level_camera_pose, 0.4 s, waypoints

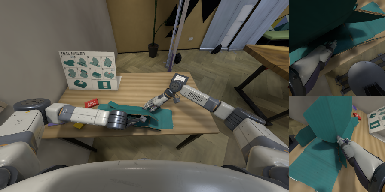R 99 600 339, 7 97 -24, -100 8 3, 30, tips 56 104 74, 18 142 97, 5 156 99, -18 145 97, -40 123 85. L -69 587 189, 14 91 -38, 0 -39 -92, 30, tips 55 -104 75, 27 -143 97, -8 -154 99, -19 -145 98, -40 -123 85. Base. Head 0 52. Camera 1400, 0 78 62, 100 0 0
R525650335507597476400508503030t500500500i500500500m500500500r500500500l500500500 L483647297514591462500461408030t500500500i500500500m500500500r500500500l500500500 B500500500 E500500

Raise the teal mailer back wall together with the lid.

R523647336521595476402521496010t500501501i524482514m500495506r500499501 L483651295513584448493448415015i501499500m532532524r501499499
